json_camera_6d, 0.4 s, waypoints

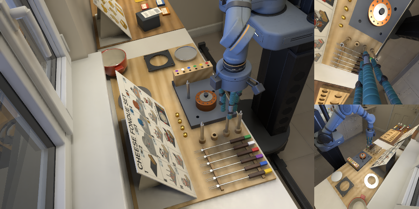R 248 20 906, 13 67 73, 10 -74 66, 29. Base. Camera 1662, -13 -67 -73
{"arm": {"position": [0.248, 0.020, 0.906], "rotation": [-0.987, 0.013, 0.163, 0.100, -0.740, 0.665], "gripper": 0.029}, "base": [0.000, 0.000, 0.000]}

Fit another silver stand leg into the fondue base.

{"arm": {"position": [0.252, 0.050, 0.940], "rotation": [-0.987, 0.013, 0.163, 0.100, -0.740, 0.665], "gripper": 0.029}, "base": [0.000, 0.000, 0.000]}
